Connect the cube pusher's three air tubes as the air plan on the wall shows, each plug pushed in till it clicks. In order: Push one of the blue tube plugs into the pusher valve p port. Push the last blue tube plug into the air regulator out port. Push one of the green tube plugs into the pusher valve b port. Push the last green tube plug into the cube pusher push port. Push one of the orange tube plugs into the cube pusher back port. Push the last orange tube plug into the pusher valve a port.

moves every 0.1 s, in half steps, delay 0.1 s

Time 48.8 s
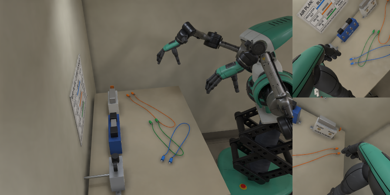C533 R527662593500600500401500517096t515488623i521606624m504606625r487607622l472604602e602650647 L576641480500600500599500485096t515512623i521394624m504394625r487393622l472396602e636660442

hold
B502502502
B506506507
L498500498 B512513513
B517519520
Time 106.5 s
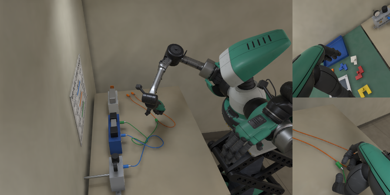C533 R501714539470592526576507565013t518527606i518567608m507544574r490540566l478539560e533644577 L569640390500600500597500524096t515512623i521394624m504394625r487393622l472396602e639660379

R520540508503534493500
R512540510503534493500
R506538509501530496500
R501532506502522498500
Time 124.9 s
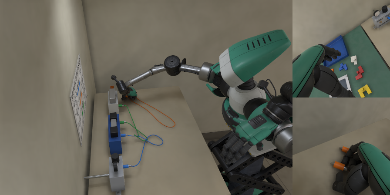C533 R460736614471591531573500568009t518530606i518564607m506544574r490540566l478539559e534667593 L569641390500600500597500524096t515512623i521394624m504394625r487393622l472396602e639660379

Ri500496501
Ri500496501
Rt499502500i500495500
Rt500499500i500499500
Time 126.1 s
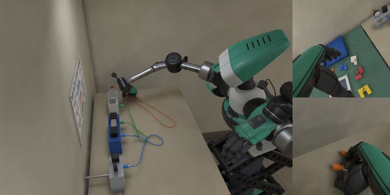C533 R461731614469591527569502573002t518534606i518559608m506544569r490540561l479540555e536664596 L568640390500600500597500524096t515512623i521394624m504394625r487393622l472396602e639660379

R520452500493464505500t500504498i501495498m500500497r500501497l500500498
R523454493491462506500t500505497i501494497m500500497l500501498
R521460484491462504500t501506497m500500497r500501498l500501498
R515468475493464504500t501507497i502493496m500501498r500501498
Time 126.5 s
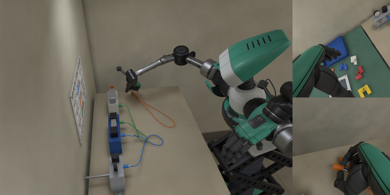C533 R465721613460591513547509588002t518534606i518559608m507544565r490541558l479540553e548659610 L569640390500600500597500524096t515512623i521394624m504394625r487393622l472396602e639660379

R509478466493464504500t501508496i502492495m500501498l500501499
R504490458490464502500r499501499
R497502456490462502500t500506498i500494498r499501499l500501499
R492510459490462502500t501503499i500496499
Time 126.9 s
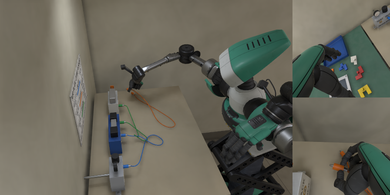C533 R466717605457590496522515596002t518534605i519558607m507545563r490542556l478541551e557660617 L569640390500600500597500524096t515512623i521394624m504394625r487393622l472396602e639660379

R487518466490464502500r500501500
R482524473490466500500t501504499i501495498m500500501
R482526481492472500500t500505498i501494497
R481522487494478501500t500507497i501493496
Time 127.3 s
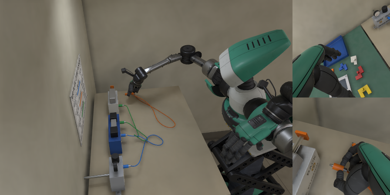C533 R463722597460589479496522598003t518534606i518559608m507545563r490543556l478542551e559662619 L569640390500600500597500524096t515512623i521394624m504394625r487393622l472396602e639660379

R484520493496486501500i501493496
R487518494498492500500t501509496i502492496m500500499
Rt501506498i501495498r500500499
Rt501504498i501496498
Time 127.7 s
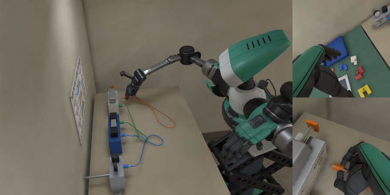C533 R460726595463589473487524596003t518534606i519558608m507545563r490543556l478542551e558663619 L569640390500600500597500524096t515512623i521394624m504394625r487393622l472396602e639660379

hold
Rm500500501r500500501l500500501
R500500500
hold
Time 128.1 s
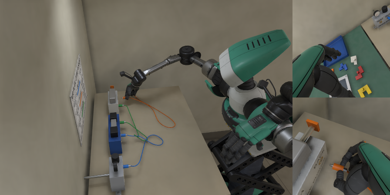C533 R460726595462589473487524596003t518534606i519559608m507545563r490543556l478542551e558663619 L569640390500600500597500524096t515512623i521394624m504394625r487393622l472396602e639660379

R496500499
R487498498500502498500
R482496500
R484498499500502498500
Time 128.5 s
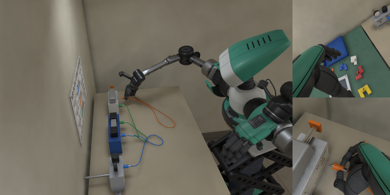C533 R459726595463589473488524596003t518534606i519559608m507545563r490543557l478542551e557663618 L569640390500600500597500524096t515512623i521394624m504394625r487393622l472396602e639660379

R485498499
R487498498
R489498498
R492500500
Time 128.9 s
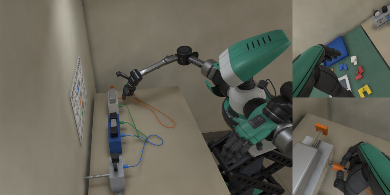C533 R455726594463589473489524596003t518534606i519559608m507545563r490543557l478542551e554662615 L568640390500600500597500524096t515512623i521394624m504394625r487393622l472396602e639660379

R494500499
R494498499
R494498499
Rl501500500
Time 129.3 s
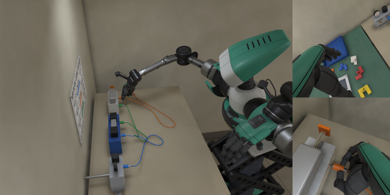C533 R454726594463589473489524596003t518534606i519559608m507545563r490543557l478542551e552661614 L569640390500600500597500524096t515512623i521394624m504394625r487393622l472396602e639660379

Rt501505498i501494497r500500499
Rt501506498i501493497
Rt501507497i501493496
Rt502513494i502488493
Rt503519489i504483489
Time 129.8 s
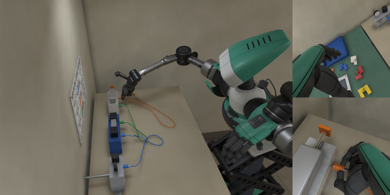C533 R454726594463589473489524596003t518534606i518558608m507545563r490543556l478542551e552661614 L569640390500600500597500524096t515512623i521394624m504394625r487393622l472396602e639660379

Rt503519489i504482489
R494500499t503519489
R491500498
R487498498m500500499
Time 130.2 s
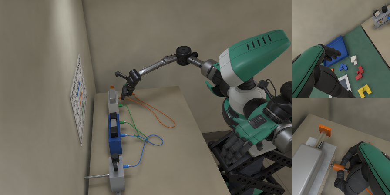C533 R454726594463589473489524596002t518534606i518558607m507545563r490543556l478542551e552661614 L569640390500600500597500524096t515512623i521394624m504394625r487393622l472396602e639660379

R485498499
R483500497
R483500497
hold
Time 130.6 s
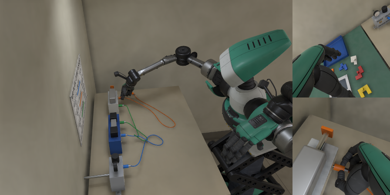C533 R452726594463589473489524596002t516535606i518558607m507545562r490543556l478542551e551661613 L569640390500600500597500524096t515512623i521394624m504394625r487393622l472396602e639660379

hold
R496500499
R500500500
R504500499
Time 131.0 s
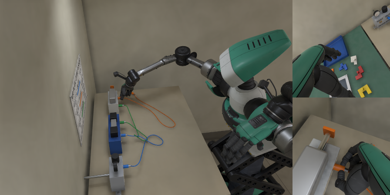C533 R452726594463589473489524596002t516535606i518558607m507545562r490543556l478542551e550661613 L569640390500600500597500524096t515512623i521394624m504394625r487393622l472396602e639660379

R506498499500500500500
hold
Rt503515492i503486492r500501499l500500499
Rt502511495i502490495m500500499
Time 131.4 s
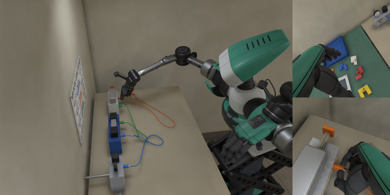C533 R452726594463589473489524596002t518535606i518558607m507545562r490543556l478542551e551661613 L568640390500600500597500524096t515512623i521394624m504394625r487393622l472396602e639660379

Rt502509496i501492496
R502500502t501507497i501494497
Rt500503499i500498499m500500501
Rt500500499i500500499m500500501
Rt500499500i500501500
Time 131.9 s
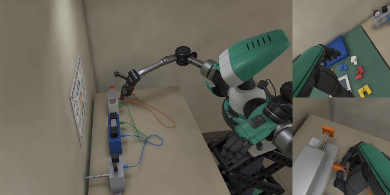C533 R453726594463589473489524596003t519533607i518559608m507545562r490543555l478542550e551661613 L568640390500600500597500524096t515512623i521394624m504394625r487393622l472396602e639660379

Rt500498500i500501500
Rt500498500i500502500
Rt500496500i500503499
hold
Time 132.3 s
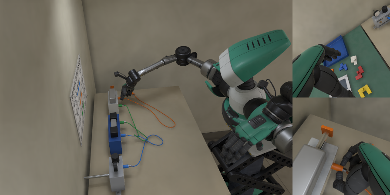C533 R453726594463589473489524596006t519531607i518561608m507545562r490543555l478542550e551661613 L569640390500600500597500524096t515512623i521394624m504394625r487393622l472396602e639660379

Rr500499501l500500501
Rt499501500i499502501m500499505r500497503l500499501
R502496500m500499506r500498507l500499504
R509484506m500500506r500498506l501498506
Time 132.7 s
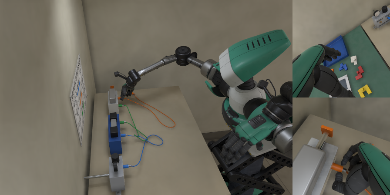C533 R453726594463589473489524596010t519529607i518563608m507544565r490541557l478541551e551661614 L568640390500600500597500524096t515512623i521394624m504394625r487393622l472396602e639660379

R521470512500502500500m500500506r500500503l501498506
R527464515502510502500m500500505r500500502l500500503
R530464518504520501500t499497500i500502500m500499505r500500502l500500502
R531468520508528498500m500500502r500499503l500500502
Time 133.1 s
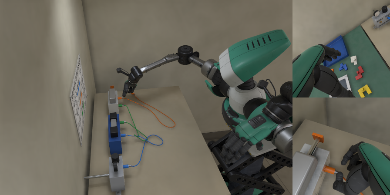C533 R457720597461589476494523597009t518530607i517564608m507544572r490541563l478540557e555661616 L569640390500600500597500524096t515512623i521394624m504394625r487393622l472396602e639660379

R531474522510534498500m500500501r500500502
R531482524510538498500r500500502
R530486527508538498500
R531492531510538498500
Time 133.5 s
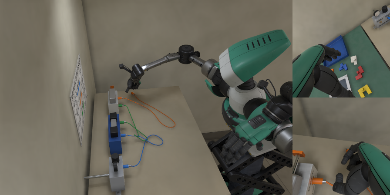C533 R464715603458590492519517597012t517527607i518566608m507544574r490540565l478539559e556661617 L568641390500600500597500524096t515512623i521394624m504394625r487393622l472396602e639660379

R529500533509538496500e493494495
R527508533509538496500e488492490
R523514532509538496500
R518522531509538494500
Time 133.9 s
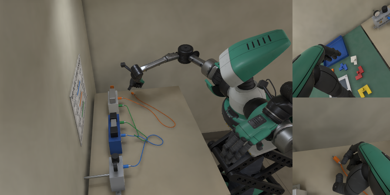C533 R470715611459591510545510589013t517527607i518566608m507544574r490540566l478539559e555660616 L569640390500600500597500524096t515512623i521394624m504394625r487393622l472396602e639660379

R514530530507536495500
R507534525507536495500
R502536520507534495500
R496532513505530495500
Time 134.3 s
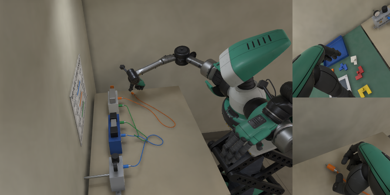C533 R472722617467591525567504574013t517527607i518566608m507544574r490540566l478539559e550660612 L569640390500600500597500524096t515512623i521394624m504394625r487393622l472396602e639660379

R496528511504524497500
R496526509502514498500
R497522507
R499512504
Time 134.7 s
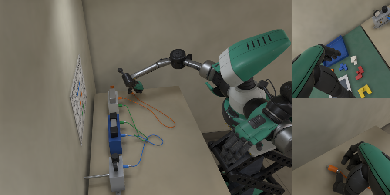C533 R472728620474591532577500563013t517527607i518566608m507544574r490540566l478539559e543663605 L568640390500600500597500524096t515512623i521394624m504394625r487393622l472396602e639660379

R500504502
R500500500
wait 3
R499508506502502500500
R500516510
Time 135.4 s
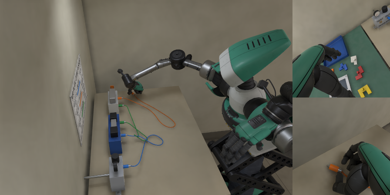C533 R471729620474591532577500563013t517527607i518566608m507544574r490540566l478539559e543663605 L568640390500600500597500524096t515512623i521394624m504394625r487393622l472396602e639660379

R498520513
R496520513
R496518511
R495514507
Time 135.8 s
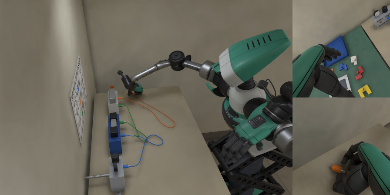C533 R471733623474591533578499563013t517527607i518566608m507544574r490540566l478539559e542665604 L568640390500600500597500524096t515512623i521394624m504394625r487393622l472396602e639660379

R497512505
R500508502
R502506500
R500506500500502500500
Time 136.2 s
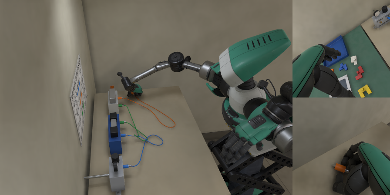C533 R470736624474591533578499563013t517527607i518566608m507544574r490540566l478539559e541667603 L568640390500600500597500524096t515512623i521394624m504394625r487393622l472396602e639660379

R500504500
R500504500500500500500
Ri500501500m499500501
Rt500503500i500497500
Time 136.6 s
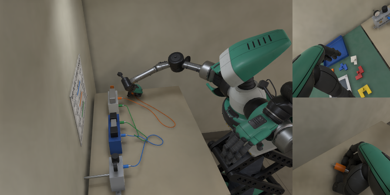C533 R470736623474591533578500562012t517527606i518566608m507544574r490540566l478539559e541667603 L569641390500600500597500524096t515512623i521394624m504394625r487393622l472396602e639660379

Rt500505500i500495500
hold
Ri501495500
Rt500502500i501495500
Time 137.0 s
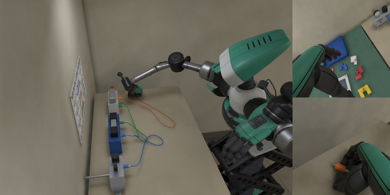C533 R470736623474591533578500562007t518531606i518563608m506544574r490540566l478539559e541667603 L569641390500600500597500524096t515512623i521394624m504394625r487393622l472396602e639660379

Ri501495500
Rt500499500i500499500
Rt500501498i500497498m501500499r500500499
Rt500505497i500494496m501500497r500500497l501500497
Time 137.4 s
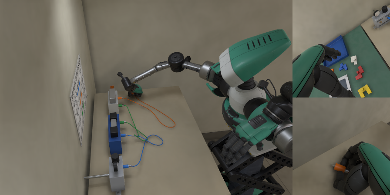C533 R470736624474591533578500562004t518532606i519559608m506544574r490540566l478539559e541667603 L569640390500600500597500524096t515512623i521394624m504394625r487393622l472396602e639660379

R500502500t500508496i501492496
R500496500i501493497m500500497r500500497
R502486498t501508497i502492497m500500497r500500497l501501498
R505466493500496500500t501505499i501494498m500500497l501501498
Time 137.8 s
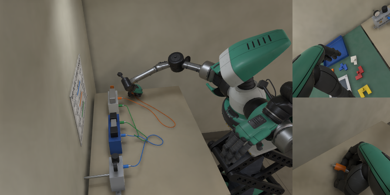C533 R470736624474591533578500562002t518534605i518558607m507544571r490540563l479539556e541667603 L568640390500600500597500524096t515512623i521394624m504394625r487393622l472396602e639660379

R507448486500492500500t500502500i500496499m500500497r500500497l500500498
R516432468500484500500i500496498m500500497r500500497l500500498e525466526
R522426449500478502500i501495498m500500497l500500498
R524434428500474502500t500504498i501494497m500500497r499501498l500501498
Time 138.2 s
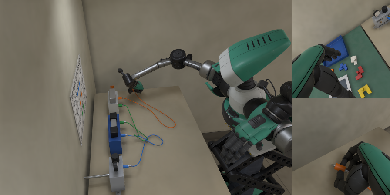C533 R472727620472591531574500567003t518534606i518559608m507544568r491540560l479540554e545662607 L568640390500600500597500524096t515512623i521394624m504394625r487393622l472396602e639660379

R523450412498474500500t500505497m500500497l500501498
R521466400498474498500t500506497i501493496m500501498r500501498
R518478396500474498500t501507497i502492496m500501498r500501499l500501499
R516488395500474500500t501508496i502491495r500501499
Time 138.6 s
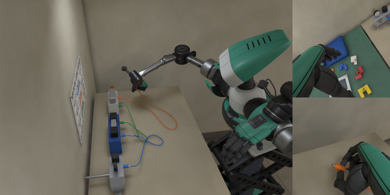C533 R477715602466591524560501580002t518534606i518559608m507544564r490541557l479541552e549658611 L569640390500600500597500524096t515512623i521394624m504394625r487393622l472396602e639660379

R516494393500474500500r500501499e477482476
R515496393498474500500t501509496i501490495r500501499
R514496393498474500500r500501499
R512498394498474498500
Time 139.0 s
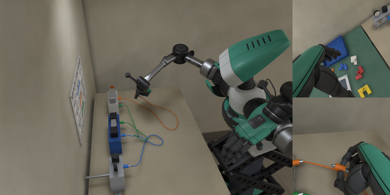C533 R480713579461591517543501590002t518534606i519558608m507545563r490542556l478542551e545655606 L568640390500600500597500524096t515512623i521394624m504394625r487393622l472396602e639660379

R510498394498474498500
R509500392498472498500t501507497i502492496e467474447
R509500392498472500500t501506497e471466436
R508498395498474500500t500505498i501493497e473470434
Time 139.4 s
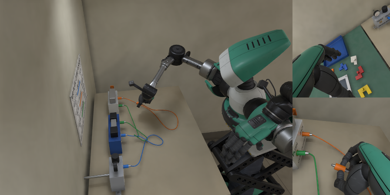C533 R483713556460591508525502597002t518534606i518558608m507545563r490543556l478542551e538652596 L568640390500600500597500524096t515512623i521394624m504394625r487393622l472396602e639660379

R508502395498474500500t501506497i501492496
R503502393498474498500t501507497
R501500394498472498500t500504498i501494497
R504502395498472500500
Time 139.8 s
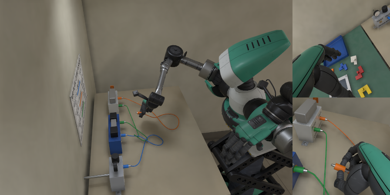C533 R485713532458591500506503600003t518534606i518558608m507545563r490543556l478542551e533648581 L568641390500600500597500524096t515512623i521394624m504394625r487393622l472396602e639660379

R501502394498474500500t500505498
R497506393498482500500t500504498
R492512396498490500500
R480524408t500505498
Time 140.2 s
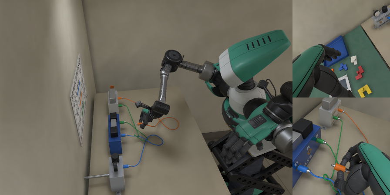C533 R485714509460591492488503599003t518534606i518558608m507545563r490543556l478542551e529648565 L569640390500600500597500524096t515512623i521394624m504394625r487393622l472396602e639660379

R467532427t501506497i502493496
R459540459t501507497i502492495
R456542486t501508496i502491495
R464534501t501509496i501490495
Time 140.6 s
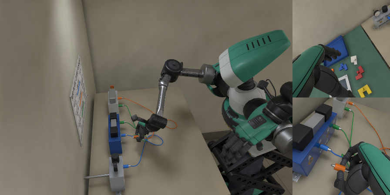C533 R480721493460591491487503599003t518534606i519558608m507545563r490543556l478542551e528654548 L569641390500600500597500524096t515512623i521394624m504394625r487393622l472396602e639660379

R474522503
R486510503t501507497i501492496
Rt501504498i501494497
Rt501503499i501495498
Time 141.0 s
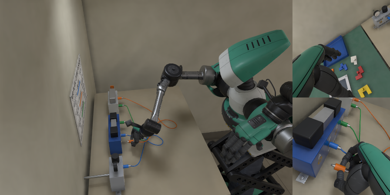C533 R474726493460591491486504599002t518534606i518558608m507545563r490543556l478542551e527658546 L568640390500600500597500524096t515512623i521394624m504394625r487393622l472396602e639660379

R500500502
Ri501495497r499500500
Rt500504498m500500501
R496498501501500496500
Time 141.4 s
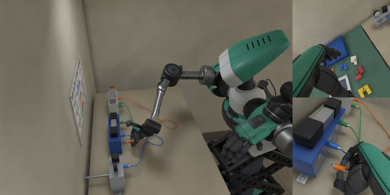C533 R474726493460591491486504599003t518533607i518558608m507545563r490543556l478542551e527658546 L568640390500600500597500524096t515512623i521394624m504394625r487393622l472396602e639660379

R490498500500500492500
R485498499500502490500
R484500499502502489500
R484500499502500491500
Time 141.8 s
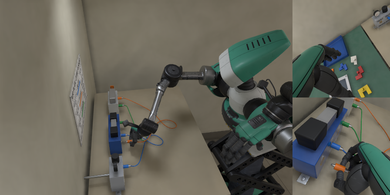C533 R472726493465593492487504599003t518533606i518558608m507545564r489542556l478542551e528659543 L569640390500600500597500524096t515512623i521394624m504394625r487393622l472396602e639660379

R483498497501500496500
R485498499
R487498498
R490500500
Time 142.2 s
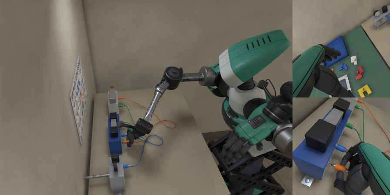C533 R469726493468594493488503599003t518533606i518558608m507545564r489542556l478542551e528660541 L568640390500600500597500524096t515512623i521394624m504394625r487393622l472396602e639660379

R492500500
R494500499
R494498499
hold
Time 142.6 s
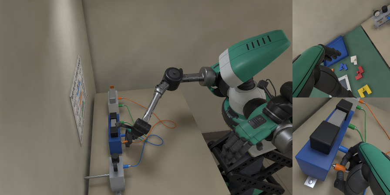C533 R467726492468594493488503599003t518533606i518558608m507545564r489542556l478542551e528661540 L569640390500600500597500524096t515512623i521394624m504394625r487393622l472396602e639660379

Rt501505498i501494497
Rt501506498i501493497m500500499
Rt501507497i501492496r500501500
Rt502510496i502490495
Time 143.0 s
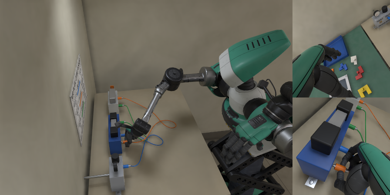C533 R467726492468594493488503599003t517533606i518558608m507545564r489542556l478542551e528661540 L569640390500600500597500524096t515512623i521394624m504394625r487393622l472396602e639660379

Rt502516492i503484491m500500501r500500501
Rt503519489i504481488m500500501
R496500499t503519489i504481487r500500499
R491500498m500500499r500501499
